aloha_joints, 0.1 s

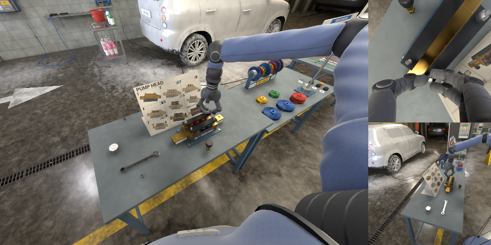R joints 105 50 -114 108 -76 5 96, 724 -337 104, 0 0 -100, 63 77 0, 3, tips 0 -15 159, 15 10 160, -15 11 161. Torso joints 719. Base. Head -15 46. Camera 133 -28 696, 67 -18 -72, -26 -97 0
[1.830, 0.874, -1.986, 1.885, -1.322, 0.085, 1.673, 0.02, 0.000, -0.015, 0.159, 0.015, 0.010, 0.160, -0.015, 0.011, 0.161, 0.719, 0.000, 0.000, 0.000, -0.261, 0.805]

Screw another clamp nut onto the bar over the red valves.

[1.803, 0.878, -1.950, 1.879, -1.343, 0.078, 2.103, 0.00, 0.000, -0.009, 0.156, 0.015, 0.006, 0.158, -0.015, 0.004, 0.157, 0.718, 0.000, 0.000, 0.000, -0.261, 0.805]
